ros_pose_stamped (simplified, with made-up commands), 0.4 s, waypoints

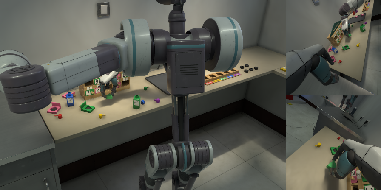R 455 283 77, -1 -1 -100, -34 94 0, 16, tips 21 33 153, 23 83 154, 9 56 79. L 206 631 235, 0 0 -100, -93 36 0, 27, tips 21 -25 153, 22 -90 155, 9 -55 93. Camera -1004 349 897, 85 -16 -49, -18 -98 2
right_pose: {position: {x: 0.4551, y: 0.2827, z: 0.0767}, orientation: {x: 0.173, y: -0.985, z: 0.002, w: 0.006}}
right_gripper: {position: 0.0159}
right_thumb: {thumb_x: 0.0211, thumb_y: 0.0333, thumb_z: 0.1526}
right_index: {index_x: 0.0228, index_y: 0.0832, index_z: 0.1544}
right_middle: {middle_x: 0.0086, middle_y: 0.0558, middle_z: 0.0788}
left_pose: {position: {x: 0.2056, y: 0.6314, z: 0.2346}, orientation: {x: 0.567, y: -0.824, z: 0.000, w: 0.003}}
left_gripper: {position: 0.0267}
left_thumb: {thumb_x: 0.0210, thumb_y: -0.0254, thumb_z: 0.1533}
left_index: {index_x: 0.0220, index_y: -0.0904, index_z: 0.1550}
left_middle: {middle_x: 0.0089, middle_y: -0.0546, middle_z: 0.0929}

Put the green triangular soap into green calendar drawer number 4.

right_pose: {position: {x: 0.4249, y: 0.3881, z: 0.0742}, orientation: {x: 0.228, y: -0.974, z: -0.001, w: 0.004}}
right_gripper: {position: 0.0004}
right_thumb: {thumb_x: 0.0225, thumb_y: 0.0495, thumb_z: 0.1487}
right_index: {index_x: 0.0248, index_y: 0.0673, index_z: 0.1504}
right_middle: {middle_x: 0.0086, middle_y: 0.0558, middle_z: 0.0787}
left_pose: {position: {x: 0.2055, y: 0.6314, z: 0.2342}, orientation: {x: 0.567, y: -0.824, z: 0.001, w: 0.003}}
left_thumb: {thumb_x: 0.0212, thumb_y: -0.0258, thumb_z: 0.1537}
left_index: {index_x: 0.0214, index_y: -0.0898, index_z: 0.1549}
left_middle: {middle_x: 0.0089, middle_y: -0.0547, middle_z: 0.0929}
